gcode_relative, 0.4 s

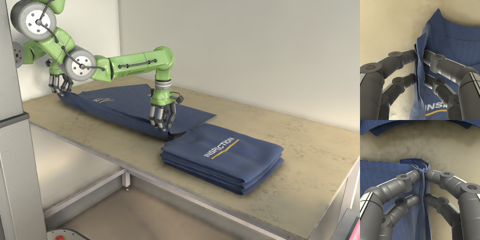R 367 -299 60, 0 0 -100, -100 0 0, 3, tips 18 -6 147, 18 14 146, -18 12 146, -18 -8 146. L 367 299 60, 0 0 -100, 100 0 0, 2, tips 18 8 146, 18 -11 146, -18 -11 146, -18 8 147. Base. Camera -619 -1100 631, 74 54 -40, 60 -80 2

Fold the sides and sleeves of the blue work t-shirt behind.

T1 G91 G1 X-16.4 Y0.5 Z-17.2 A0.0 B0.0 C0.0 S0.0
T2 G91 G1 X-16.3 Y-0.1 Z-17.8 A-0.5 B-0.1 C0.0 S0.0
